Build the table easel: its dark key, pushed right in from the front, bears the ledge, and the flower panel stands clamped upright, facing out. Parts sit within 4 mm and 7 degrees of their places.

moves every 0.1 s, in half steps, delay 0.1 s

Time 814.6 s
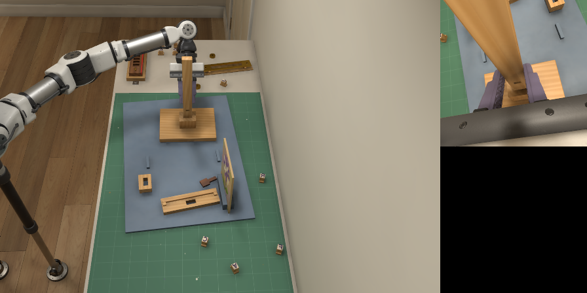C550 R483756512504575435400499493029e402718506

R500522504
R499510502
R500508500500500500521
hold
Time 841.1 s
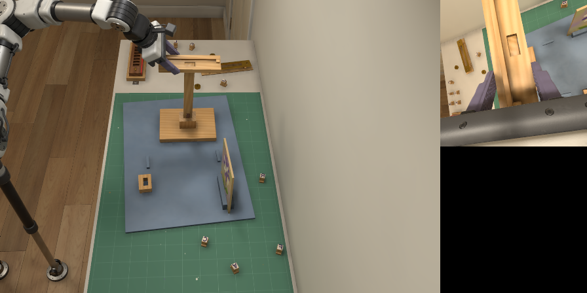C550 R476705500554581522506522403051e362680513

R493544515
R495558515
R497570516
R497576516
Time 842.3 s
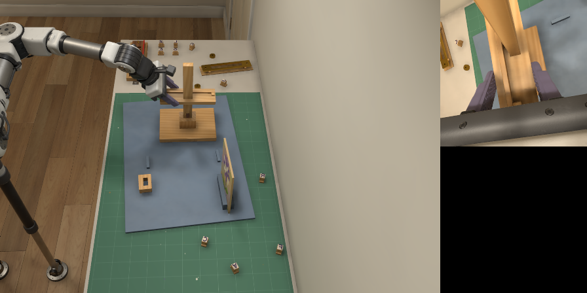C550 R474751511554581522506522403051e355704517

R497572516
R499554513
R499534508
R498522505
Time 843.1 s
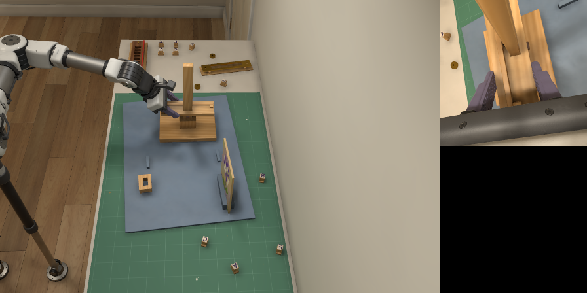C550 R474764514554581522506522403051e353712517

hold
R500504500
hold
hold
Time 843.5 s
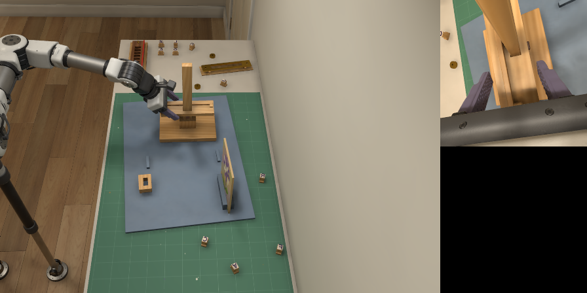C550 R474765514554582522506522403070e354712517

hold
hold
R487482494500498500500
R476462485499496502470
R474452466495486502500
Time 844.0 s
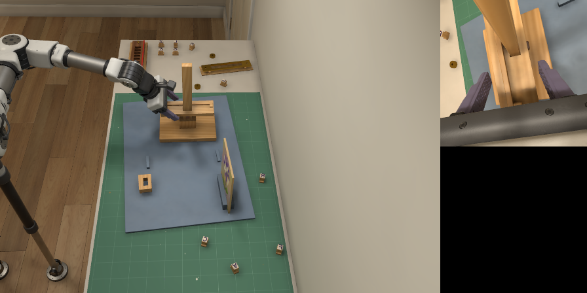C550 R472762513553582522507522403070e352710517

R478452446491476505500
R489456436488468508500
R500458432485462509500
R512462435482458510500
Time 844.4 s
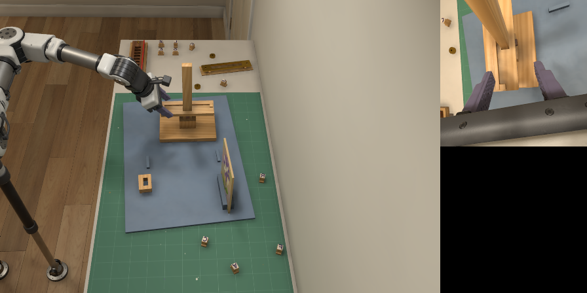C550 R468752502546585526524516404045e358703517

R520464437481458509500
R529468441481458509500
R536472444481458507500
R544476447481460507500
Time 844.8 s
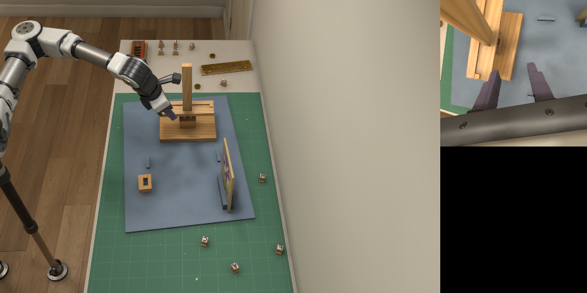C550 R473745490532591526552506415040e377698515

R547476449481460507500
R549478450481458507500
R551482451481458507500
R550484452481458507500
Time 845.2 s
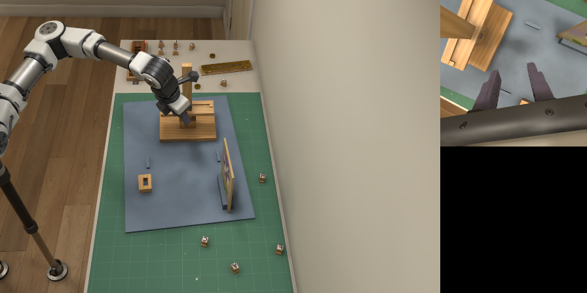C550 R482741480522595522572499431040e391695511

R549484454483458508500
R548484456484458506500
R550484457484458506500
R549486459484458506500
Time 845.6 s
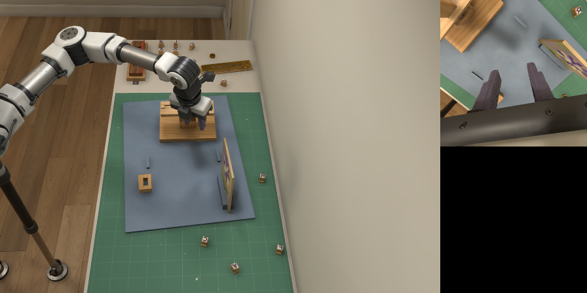C550 R494737469510599514592496460040e410694501

R550488463484458506500
R552492468487458505500
R554492474489458506500
R555494481489458504500
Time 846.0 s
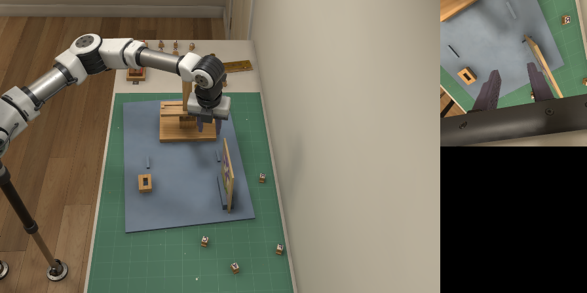C550 R504735462502600505600498491040e422693490

R555500490490462502500
R539524496496474500500
R521546498498486499500
R508538501
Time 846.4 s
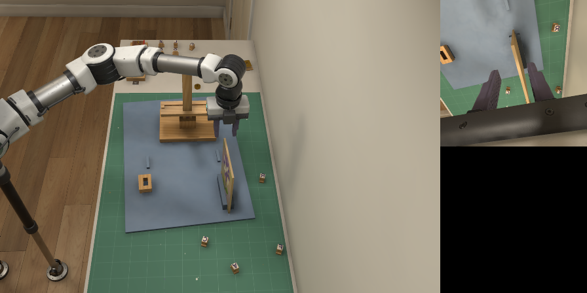C550 R514737460500600500599501514040e429695484

hold
R500502500
hold
hold
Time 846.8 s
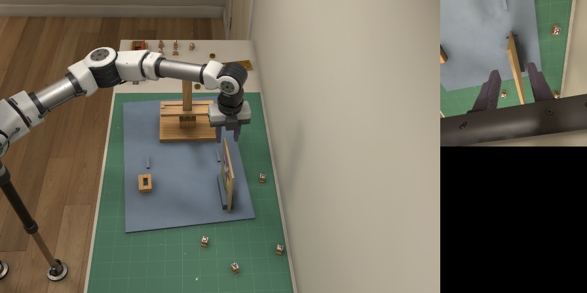C550 R514740460500600499599500516040e429696484

hold
R500520500
R500542500502500501500
R500546500
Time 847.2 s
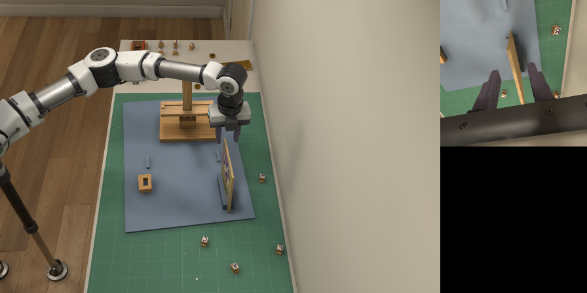C550 R514743460500600499599500515040e429698485

R501536498
R500530500
R500528500
R500518500
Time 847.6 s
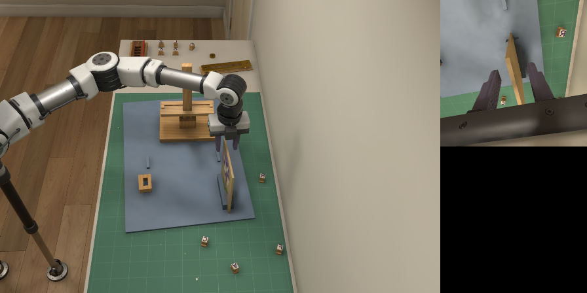C550 R515751460500600500599500516040e429702485

R500508500
hold
R500500500500500500460
hold
hold
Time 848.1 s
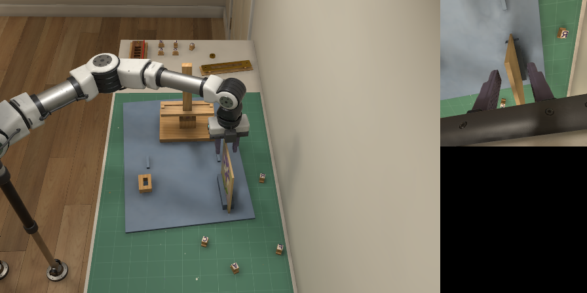C550 R515753460500600500599500516040e429702485

hold
hold
hold
hold
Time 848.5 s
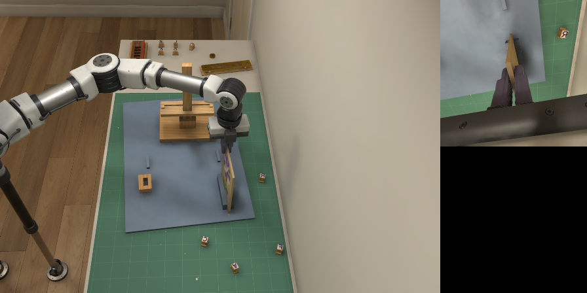C550 R515753460500600500599500515006e429702485

hold
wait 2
R500474500
R497450501
R490436502501504498500
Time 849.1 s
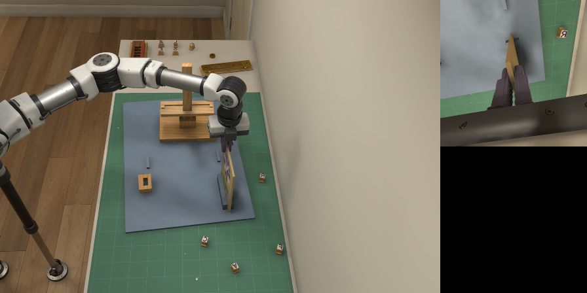C550 R514748460500600500599500515005e429700485

R474438504503508497500
R444446508507516499500
R416456515512524497500
R403460520514528498500e422462561
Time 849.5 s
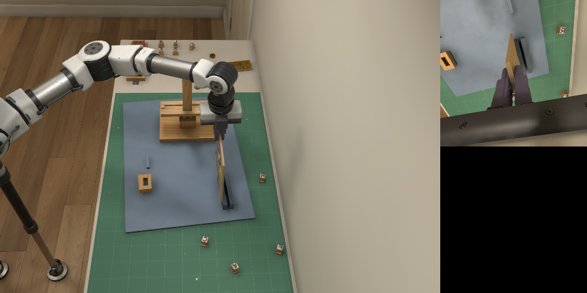C550 R506738461502600504600498507005e424695489

R401460521514528498500e417446552
R402458524515526500500
R405454530517526501500
R413448542516524503500
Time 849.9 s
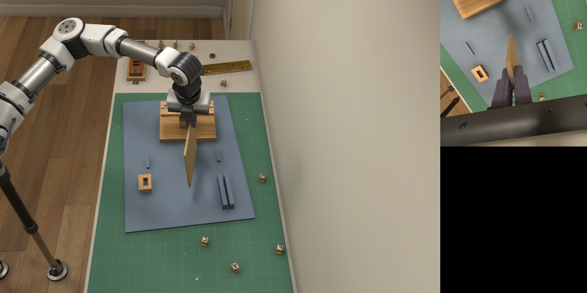C550 R483728467506598517599497484005e403683502

R421446552514522502500
R436444568514520504500
R452444582513518506500
R471448592509516509500
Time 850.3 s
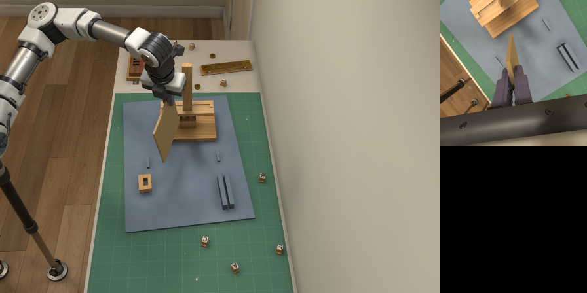C550 R470716480507596526595502470005e388676507

R487452597505516509500
R501456599502516510500
R512460600502516510500
R521464599502520510500
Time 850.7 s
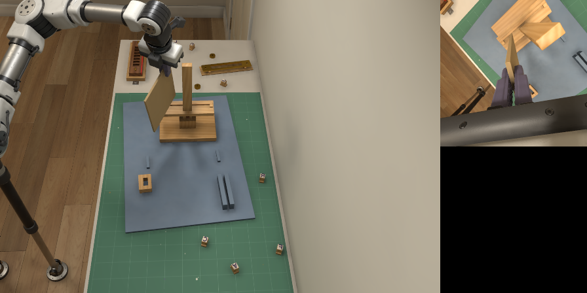C550 R469708498503596527591508460005e383674507

R526470597499522513500
R535474593496528514500
R542480587495532515500
R548490570494538517500
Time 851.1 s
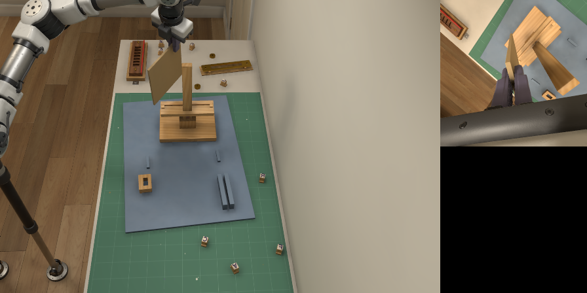C550 R476701520498597524579516441005e391673504

R550496549494542517500
R548504526494542517500
R545510507493542515500
R542516490494544513500
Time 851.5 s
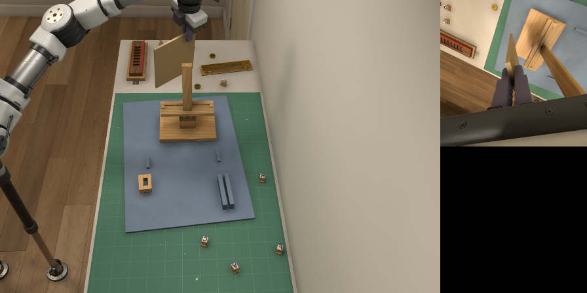C550 R484701527493598520559521422005e403674498

R541520477492544512500
R541524463492544512500
R539526452493542510500
R534528445492540507500
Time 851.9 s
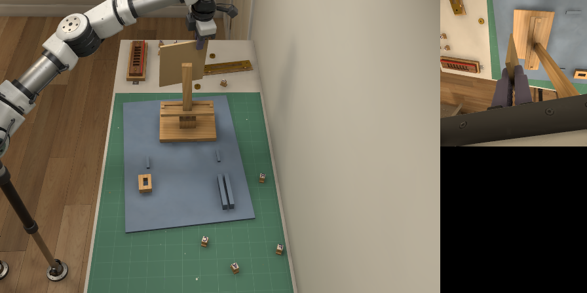C550 R493706522491598518530520407005e414676492

R528532442492536507500
R519540454496524505500
R510540467497512503500
R503526484
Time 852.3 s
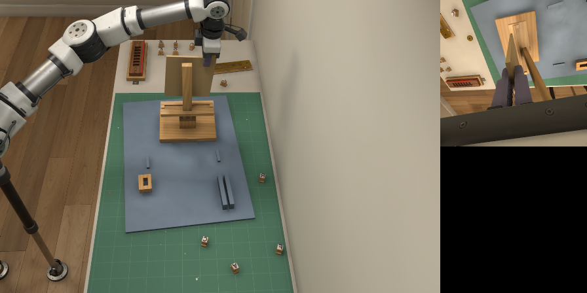C550 R498714511490598516508516402005e417681491

hold
hold
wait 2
R498508495
R496516489
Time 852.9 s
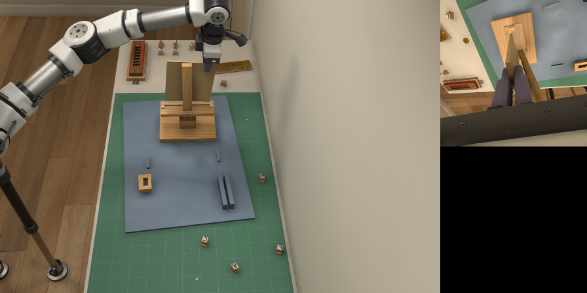C550 R498716510490598515507516401005e417681492

R498520490
R501516494503500499500
R502514495504500500500
R502510495504500500500
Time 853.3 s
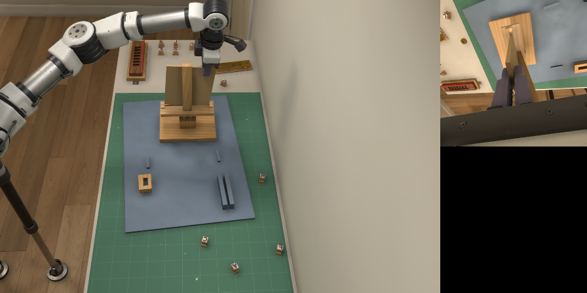C550 R498719508491598517507517402005e416683493

R501506494503502497500
R496502494503502493500
R491500496501502492500
R489500495501500492500e475508522
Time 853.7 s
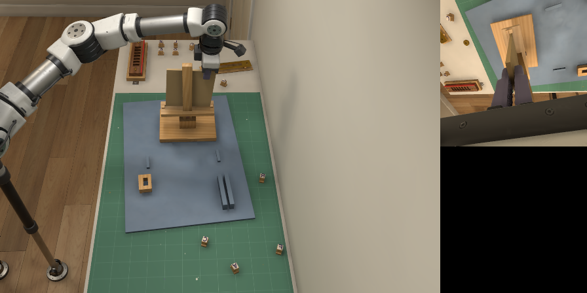C550 R497721507494598520507520402005e412683496

R489502495502500495500
R491504496502500496500
R492506499501500498500
R496508498
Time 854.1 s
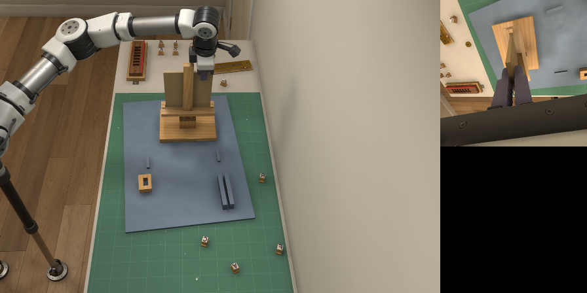C550 R495721507498598522507522403005e409684499

hold
R500502500
hold
hold
hold
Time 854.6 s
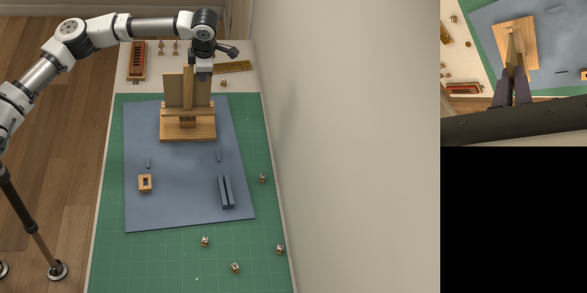C550 R495722507498597522507522403005e409684499

R500502500
R500504500500500500518
hold
hold
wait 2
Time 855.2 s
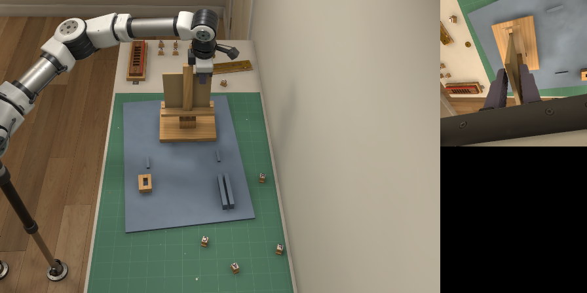C550 R495723507498597522507522403023e409685499

hold
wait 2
R500478496
R501454487500502500540
R507442470499508497540
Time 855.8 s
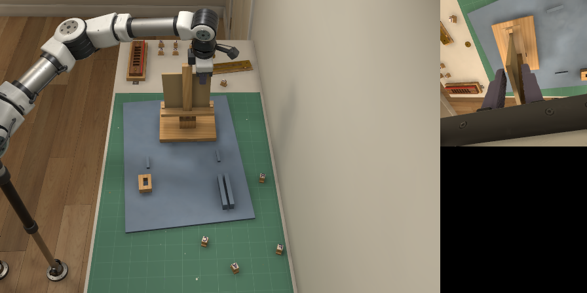C550 R495720506498597522507522403023e409682498

R511448450498514495540
R512472424498524490540
R507502407499530488540
R492540411497528492534
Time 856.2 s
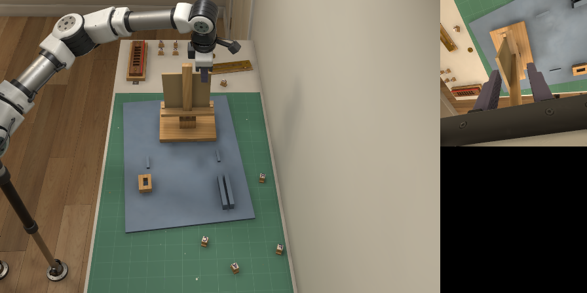C550 R497712494506598521495521402053e408680498

R478568422495522496500
R465584436496514498500
R457590445496508500500
R450592451494502504500
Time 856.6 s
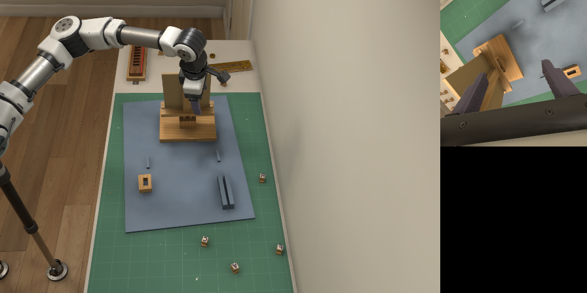C550 R492726478511598518482520404080e404688503

R444590455492496507500
R438588457493492510500e485550518
R433586459492488514500
R429584457490482517500
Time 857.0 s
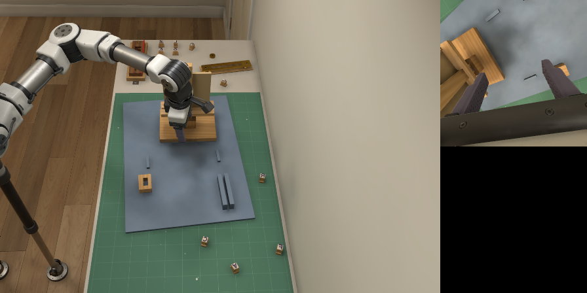C550 R480745468506599514484515402080e400698507

R427580458488478521500
R423578456488474526500
R424578459488472526500
R429578463488472526500
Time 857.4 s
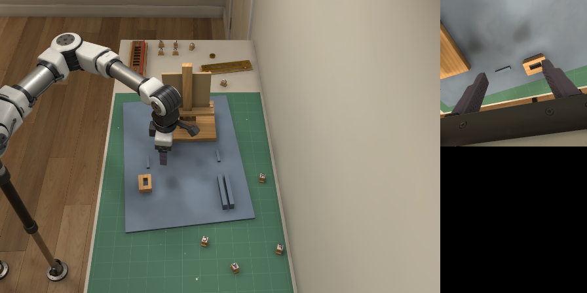C550 R464762459489599506500506400080e398707509

R437578469488474526500
R457572478493482516500
R476564489497492507500
R491538496
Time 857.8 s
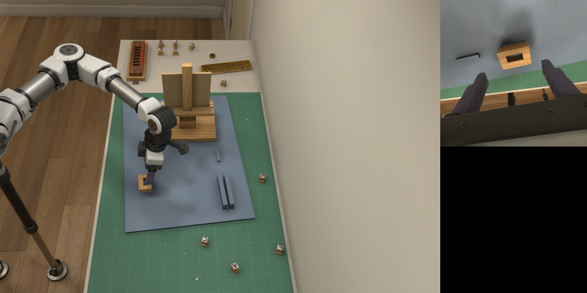C550 R453777454475597496515500401080e396716510

R498514499
hold
hold
R500514500
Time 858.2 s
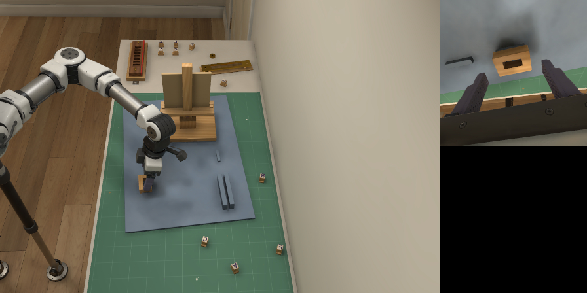C550 R452781453474597496515500401080e396717510

R497530501
R497532501
R497526501
R498522499
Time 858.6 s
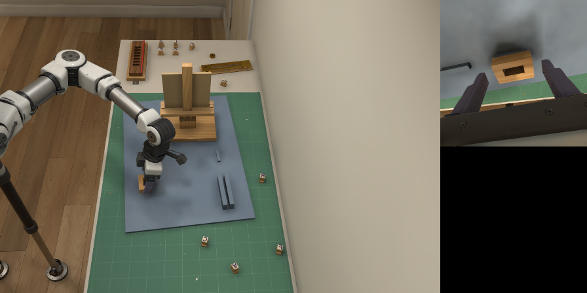C550 R452787453474597496515500401080e396719509

R498520499e496516500
R498514499
hold
hold
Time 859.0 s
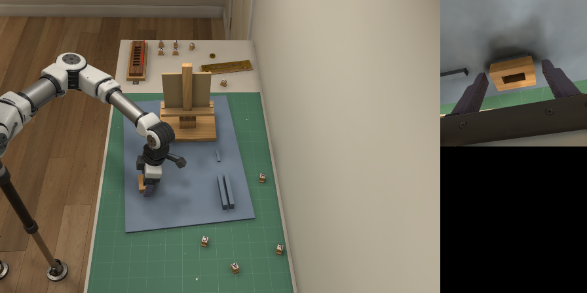C550 R451790453474597496515500401080e395722509

R500500500500498500460
R500500500500498500460
R500500500498500499460
R500500500500500500460
R500500500500500500460
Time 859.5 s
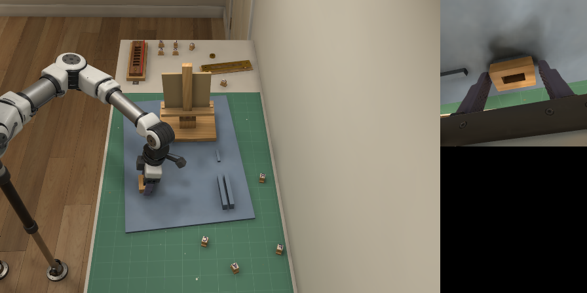C550 R451790453475597495516500401058e395722509

R500500500500500500490
R500500500500500500490
R500500500500500500490
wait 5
R499476506502504496500
R501452513503510493500
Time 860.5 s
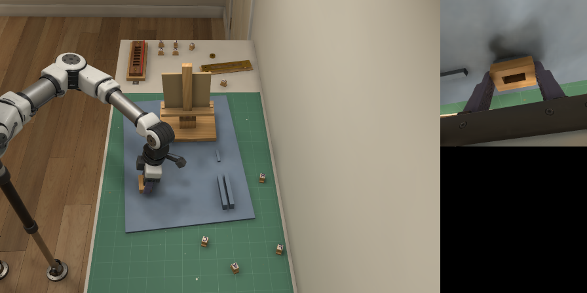C550 R451789453475597496516500401057e395721510

R504438526505518485500
R506436536508526477500
R510434542512534474500
R514430542514536473500
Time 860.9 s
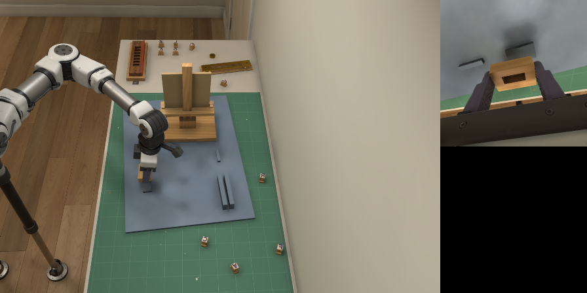C550 R452777459487599503501504400057e388711513

R518424539515536476500e465454510
R518422537516538479500e468460508
R520418538517540481500
R521414536521540483500
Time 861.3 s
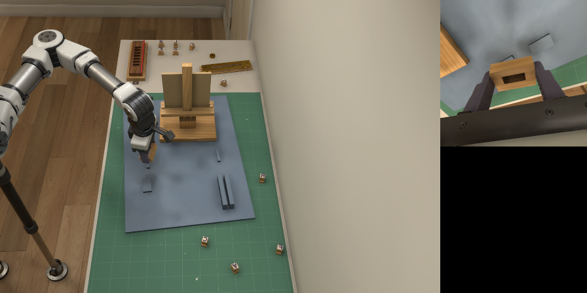C550 R456761467507599515475517405057e381701515

R519412535522540486500
R520408533522540490500
R519404535520540494500
R517404534521540496500
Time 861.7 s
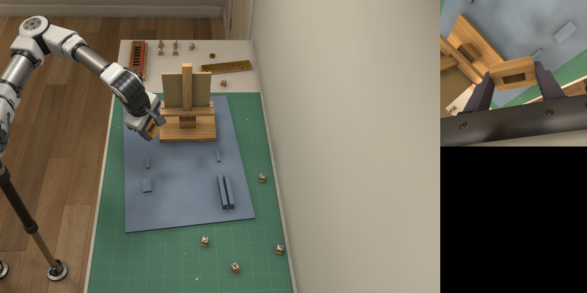C550 R460742475522594526451534420057e375690514

R515402535522542499500
R516400538521542503500
R514400542519542506500
R515404544517540510500e493470490
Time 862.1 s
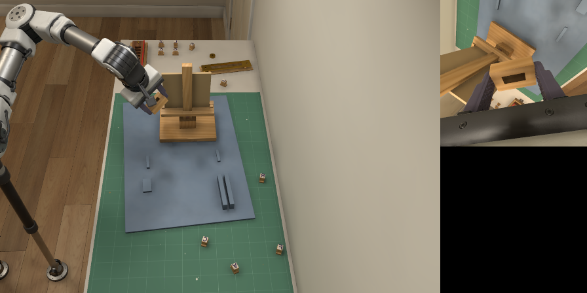C550 R463723481530590531432543441057e372683513

R518410548515540516500
R522418554512540521500
R528428559511538525500
R537442563507534527500
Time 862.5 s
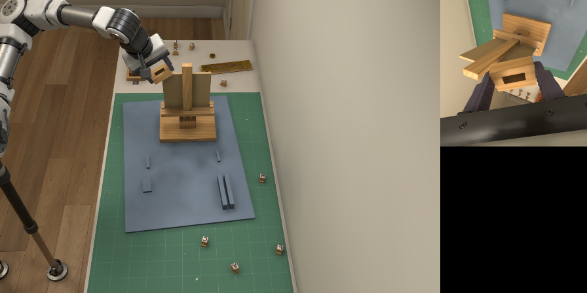C550 R467702493528591531412537471057e373675510

R550460569502530529500
R557478568499528530500
R553502548499520526500
R541518525500512520500
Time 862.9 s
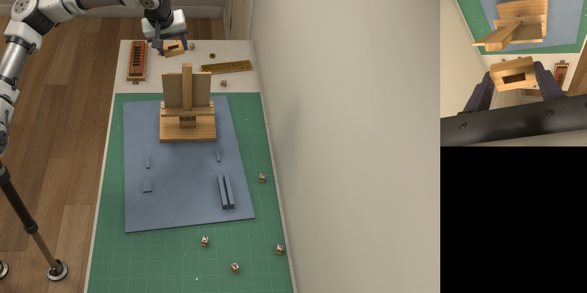C550 R478695507515595526402517492057e388671504

R525516509
R510506502501502503500
hold
hold
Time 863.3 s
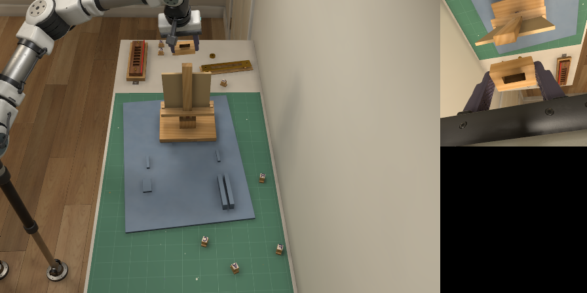C550 R482697509509596526401511495057e392672503

R502506481
R502512461
R503514455
R504514462
